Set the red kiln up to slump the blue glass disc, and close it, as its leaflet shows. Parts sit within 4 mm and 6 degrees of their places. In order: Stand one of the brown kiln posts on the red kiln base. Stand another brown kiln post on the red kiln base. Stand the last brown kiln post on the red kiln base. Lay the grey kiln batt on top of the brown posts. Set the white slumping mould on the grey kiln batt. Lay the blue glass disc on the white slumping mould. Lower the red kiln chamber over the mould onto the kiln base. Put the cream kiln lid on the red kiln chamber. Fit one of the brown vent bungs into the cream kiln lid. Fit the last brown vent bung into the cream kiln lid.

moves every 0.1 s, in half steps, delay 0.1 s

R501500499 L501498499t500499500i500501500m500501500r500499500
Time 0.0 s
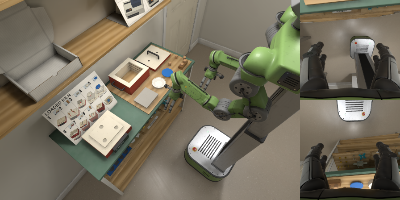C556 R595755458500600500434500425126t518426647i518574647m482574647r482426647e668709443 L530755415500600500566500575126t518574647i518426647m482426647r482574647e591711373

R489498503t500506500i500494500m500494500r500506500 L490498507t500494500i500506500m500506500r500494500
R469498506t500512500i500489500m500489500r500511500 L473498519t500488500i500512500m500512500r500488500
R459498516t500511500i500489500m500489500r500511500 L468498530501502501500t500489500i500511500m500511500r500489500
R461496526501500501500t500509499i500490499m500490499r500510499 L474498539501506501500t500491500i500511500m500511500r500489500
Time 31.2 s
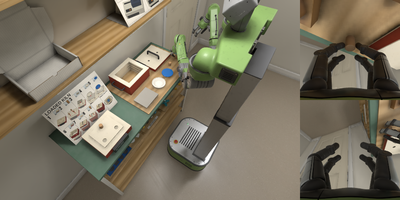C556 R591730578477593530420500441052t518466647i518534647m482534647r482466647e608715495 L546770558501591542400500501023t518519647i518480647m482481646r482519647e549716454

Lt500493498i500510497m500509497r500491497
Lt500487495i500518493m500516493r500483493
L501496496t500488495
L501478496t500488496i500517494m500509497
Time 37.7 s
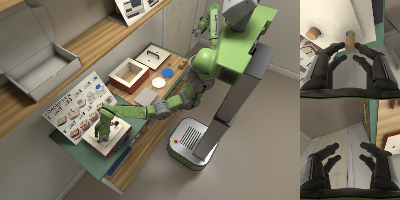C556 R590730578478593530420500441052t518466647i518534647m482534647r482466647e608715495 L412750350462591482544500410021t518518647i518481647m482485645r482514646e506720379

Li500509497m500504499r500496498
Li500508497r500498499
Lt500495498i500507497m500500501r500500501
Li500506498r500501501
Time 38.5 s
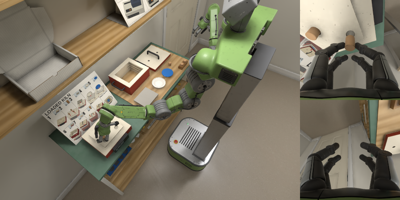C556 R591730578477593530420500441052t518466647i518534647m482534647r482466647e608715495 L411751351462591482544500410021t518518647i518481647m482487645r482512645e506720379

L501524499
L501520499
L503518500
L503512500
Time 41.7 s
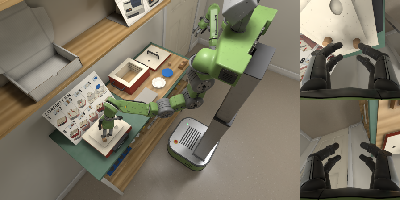C556 R590730578478593530420500441052t518466647i518534647m482534647r482466647e608715495 L419748364463591484538499408037t518527646i518474647m482473647r482526646e512722385

L560502597501516493500
L561504598501516493500
L561506598503518491500
L561506598503520491500
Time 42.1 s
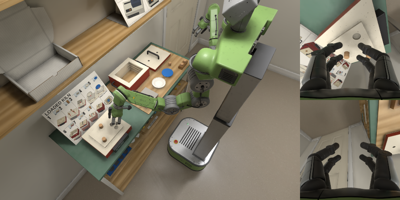C556 R591730578478593530420500441052t518466647i518534647m482534647r482466647e608715495 L431749385465593489527498404037t518527646i518474647m482473647r482526646e523724391

L560506597501522493500
L560508597501522493500e539506518
L560508599501522493500e534506516
L560510599500522492500e530506515
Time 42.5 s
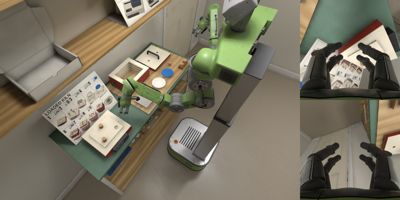C556 R591730578478593530420500441052t518466647i518534647m482534647r482466647e608715495 L444750405467594494512498401037t518527646i518474647m482473647r482526646e532725395

L560508599500524494500
L560508597500524494500
L560508597501526496500
L561510598500526497500
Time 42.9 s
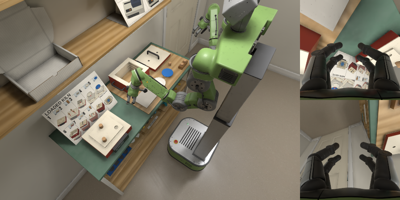C556 R591730578478593530420500441052t518466647i518534647m482534647r482466647e608715495 L456752426470595498495496400037t518527646i518474647m482473647r482526646e538726398

L561508598500526497500
L563508596500526497500
L561508595501526499500
L561508595503526500500
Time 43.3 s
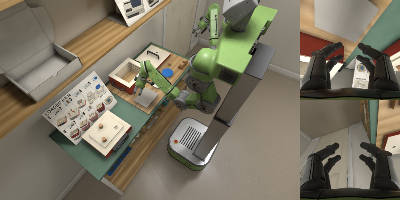C556 R591730578478593530420500441052t518466647i518534647m482534647r482466647e608715495 L468754446470595502477495403037t518527646i518474647m482473647r482526646e541726400

L561508595503526500500
L563506596503526500500
L564506595503524500500e500504528
Re500500503 L564506595503524500500e498506534
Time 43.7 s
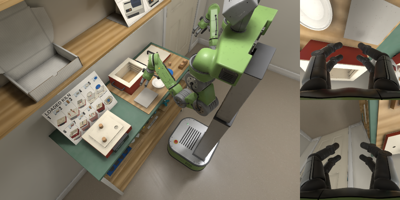C556 R591730578477593530420500441052t518466647i518534647m482534647r482466647e608715495 L482755469470595509459496409037t518527646i518474647m482473647r482526646e542726405

L562506594503524500500
L562506594504524499500
L564506592506524500500
L564504592506522500500
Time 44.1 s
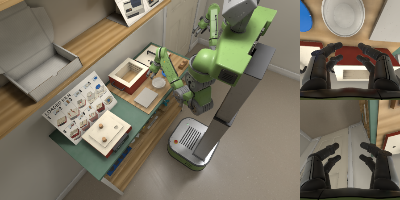C556 R591730578477593530420500441052t518466647i518534647m482534647r482466647e608715496 L494756487472595515445497416037t518527646i518474647m482473647r482526646e542726413

L564506592504522501500
L564506592506522500500
L565506591506520500500
L567504592506518500500
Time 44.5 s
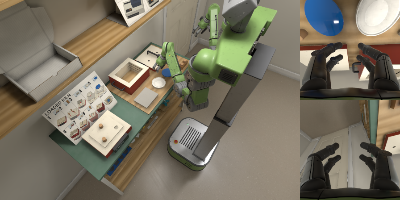C556 R591730578477593530420500441052t518466647i518534647m482534647r482466647e608715496 L507758507474594521434498425037t518527646i518474647m482473647r482526646e543724424

L567506589506518500500
L567508587506516500500
L562512577504514499500
L555512567503512500500
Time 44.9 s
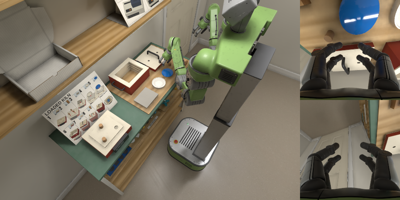C556 R591730578477593530420500441052t518466647i518534647m482534647r482466647e608715495 L521760526476594525426499433037t518527646i518474647m482473647r482526646e546720436

L545514549501508499500
L533514532501504499500
L522514518501504499500
L513510510
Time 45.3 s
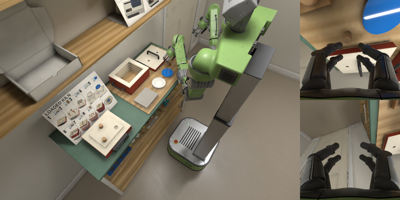C556 R591730578477593530420500441052t518466647i518534647m482534647r482466647e608715495 L528763534478594526423500436037t518527646i518474647m482473647r482526646e548718442

L507506501
hold
hold
hold
hold
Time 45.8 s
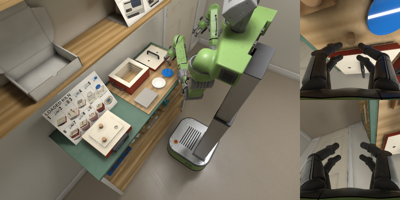C556 R591730578477593530420500441052t518466647i518534647m482534647r482466647e608715495 L529764535478594526423500437037t518527646i518474647m482473647r482526646e548718442

hold
L499498496
L497498494
hold
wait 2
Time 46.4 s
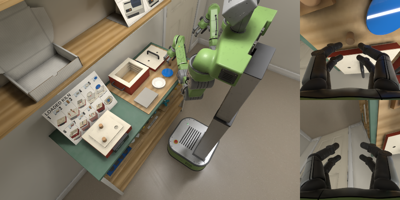C556 R591730578477593530420500441052t518466647i518534647m482534647r482466647e608715495 L528764534478594526423500437037t518527646i518474647m482473647r482526646e548718442

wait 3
L500514500e501490501
Re500494500 L499530501e500496503
L500532500
L499526499
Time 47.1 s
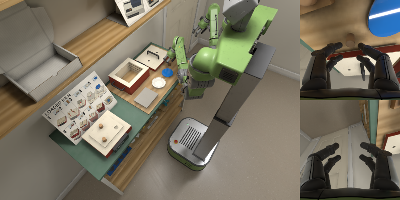C556 R591730578477593530420500441052t518466647i518534647m482534647r482466647e608714495 L528769535478594526423500436037t518527646i518474647m482473647r482526646e548718442

L500512500
hold
L501498496
hold
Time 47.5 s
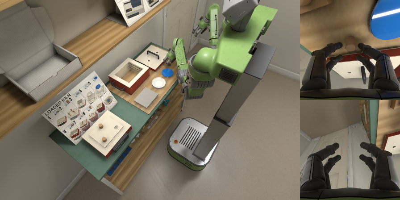C556 R591730578477593530420500441052t518466647i518534647m482534647r482466647e608714495 L528771535478594526423500437037t518527646i518474647m482473647r482526646e548719442

Lt500498500i500503500m500503500r500498500
Lt500492500i500505500m500505500r500492500
Lt500490500i500505500m500505500r500494500
Lt500496500i500505500m500505500r500495500
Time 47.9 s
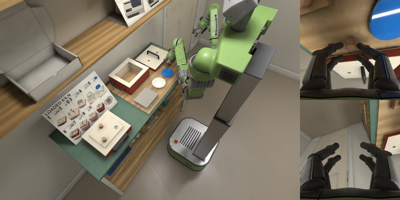C556 R591730578477593530420500441052t518466647i518534647m482534647r482466647e608714495 L528771535478594526423500437026t518520646i518478647m482477647r482521646e548719442

Lt500497500i500505500m500505500r500496500
Lt500499500i500501500m500501500r500499500
Lt500493498i500509497m500509497r500491497
Lt500487495i500518492m500517493r500483493
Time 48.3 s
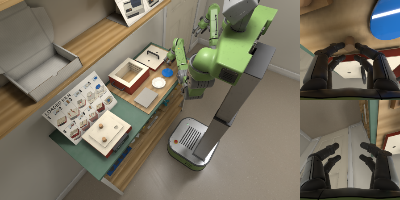C556 R591730578477593530420500441052t518466647i518534647m482534647r482466647e608714495 L528771535478594526423500437022t518518646i518480647m482482646r482517646e548719442

L500496497t500484493i500523490m500521491r500480491
L500480497t500486494i500521491m500512494r500488494
L497462494t500486495i500520493m500506498r500494498
L490456482500498500500t500488496i500518494m500504499r500496499
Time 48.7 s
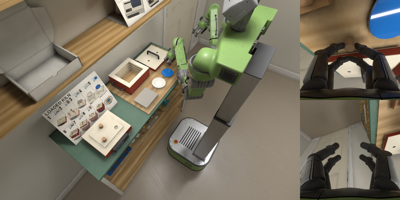C556 R591730578477593530420500441052t518466647i518534647m482534647r482466647e608714495 L528767535478594527423500436019t518516646i518481646m482494642r482506641e548718442

L480462466497496500500i500516494m500503499r500497499
L464470448497492500500t500490496i500515495m500502500r500498500
L451474433497490500500t500491497i500512496m500499501r500501501
L443480418496488499500t500493497i500510497m500498501r500502501
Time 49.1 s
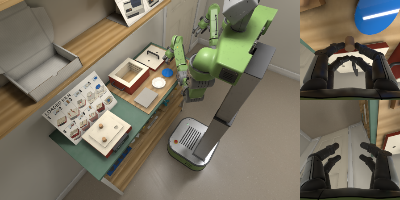C556 R591730578477593530420500441052t518466647i518534647m482534647r482466647e608714495 L521760526477594525426499433020t518517646i518481646m482493643r482507643e546719435

L438482409496484499500t500494498i500509497m500497501r500503501
L436486408496482499500t500495498i500507498m500496501r500504501
L436488405496482499500m500496501r500504501
L438490406494480500500
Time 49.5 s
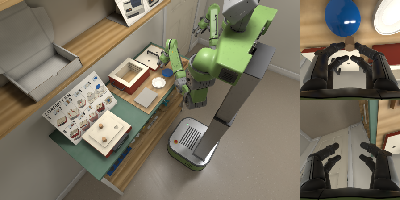C556 R591730578477593530420500441052t518466647i518534647m482534647r482466647e608714495 L508757507476595520434499425021t518517646i518481646m482489644r482510644e543721423

L438490406494478500500t500493498i500509497m500501500r500499500
L438492406496478499500t500491497i500512496m500504499r500496499
L437492404496478499500i500513496r500495499
L437492404496476499500i500512496r500498499
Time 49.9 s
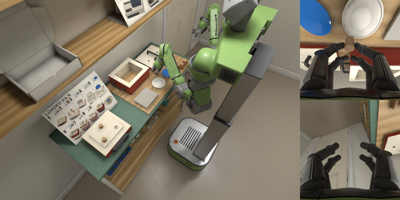C556 R591730578477593530420500441052t518466647i518534647m482534647r482466647e608714495 L496756488474596514446498416020t518517646i518481646m482491644r482508643e542721412

L437490404496474499500t500493498i500510497m500499500r500501500
L437490404496474499500t500494498i500508498m500497501r500503501
L437492404497474500500t500495498i500507498m500496501r500504501
L439492405499474499500i500506498m500496501r500504501
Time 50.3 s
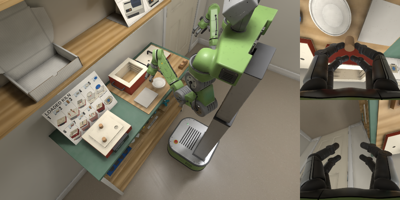C556 R591730578477593530420500441052t518466647i518534647m482534647r482466647e608714495 L483754468473596508461497408021t518517647i518480647m482489644r482510644e542721405

L440492403499474499500t500496498r500503501
L437490404500474500500t500495498i500508497m500500501r500500501
L439492405499474501500t500492498i500512497m500504499r500496499
L439490405499476501500t500490497i500514496m500507498r500493498
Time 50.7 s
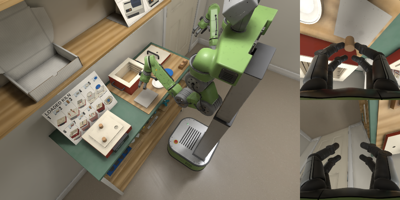C556 R591730578477593530420500441052t518466647i518534647m482534647r482466647e608714495 L469752446473596503481497402020t518517647i518481647m482489644r482510644e541720400

L440492403499476501500i500513496r500495498
L440492403500474500500t500493498i500511497m500500499r500500499
L440492403500474500500t500495498i500508498m500496501r500504501
L442492405500476503500t500496498i500506498m500494502r500506502
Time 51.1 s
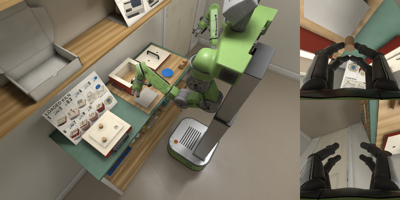C556 R591730578477593530420500441052t518466647i518534647m482534647r482466647e608714495 L458750428473596499496498400020t518517647i518480647m482491643r482508643e538719398

L442492405499478504500t500497498i500505498m500494502r500506502
L442492405500478503500t500497499i500504499
L440492403500478503500t500495498i500507498m500501500r500499500
L442492402499480504500t500491497i500512496m500506498r500494498
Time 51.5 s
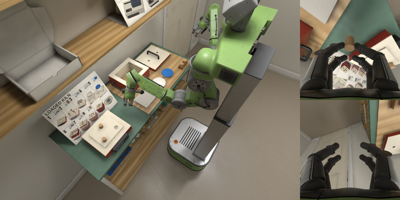C556 R591730578477593530420500441052t518466647i518534647m482534647r482466647e608714495 L445749409473596495512499401021t518517646i518480647m482486645r482513645e532718396

L443494403499482504500t500490496i500515495m500508497r500492497
L445496405500482506500t500490497
L447496405500484506500t500491497i500513496m500502499r500498499
L455500412499486504500t500492498i500511497m500499501r500501501
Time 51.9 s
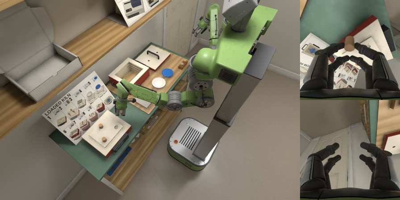C556 R591730578477593530420500441052t518466647i518534647m482534647r482466647e608714495 L434748389471595492524499403020t518516646i518481647m482492643r482507642e523717392

L462502424497490506500t500494498i500509497m500497501r500503501
L472504440499492507500t500495498i500508498m500496502r500504502
L482508455t500496499i500506498m500495502r500505502
L490508470499498504500t500496499i500505499m500495502r500505502
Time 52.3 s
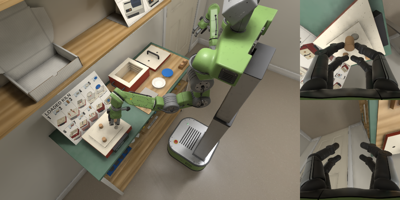C556 R590730578477593530420500441052t518466647i518534647m482534647r482466647e608714495 L427750375469595490530500405021t518517647i518480647m482489645r482511644e519717388

L495506482499498504500t500497499
Li500504499m500497501r500503501
Lt500497499i500504499
Lm500498500
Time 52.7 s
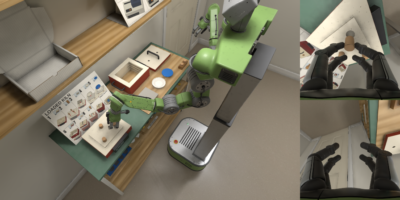C556 R591730578477593530420500441052t518466647i518534647m482534647r482466647e608714495 L426751373468594489531500405021t518517647i518480647m482485646r482515646e519718387

Lm500499500
Li500505499m500501500
Lt500496499i500507498r500499500
Lm500502499r500498499
L503500500i500506498
Lm500500499r500500499
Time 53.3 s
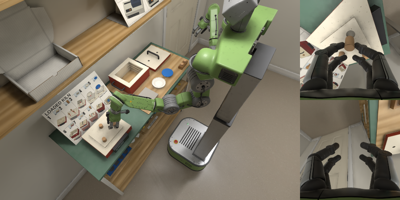C556 R591730578477593530420500441052t518466647i518534647m482534647r482466647e608714495 L426751373468594489531500405021t518517647i518480647m482486645r482514645e519718388

Lt500497499i500504499m500498501r500501501
Lm500498501r500502501
Lt500496498i500505498m500500501r500500501
hold
hold
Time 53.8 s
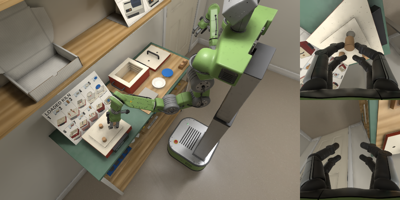C556 R591730578477593530420500441052t518466647i518534647m482534647r482466647e608714495 L427751373468594489531500405021t518517647i518480647m482485646r482515646e519718388

Li500506498m500501499r500499499
Lt500495499i500508498m500502499r500498499
Lm500502499r500498499
Lt500494498i500509497m500503499r500497499
Li500508498m500502500r500498500
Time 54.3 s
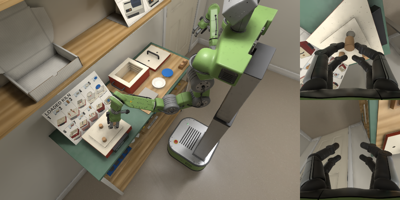C556 R591730578477593530420500441052t518466647i518534647m482534647r482466647e608714495 L427751373468594489531500405021t518517647i518480647m482487645r482512645e519718388

L504504499t500496498i500506498m500499500r500501500
L504516496i500505499m500497501r500503501
L506524494t500497499i500504499m500496501r500504501
L504524496t500496499i500506498m500499500r500501500
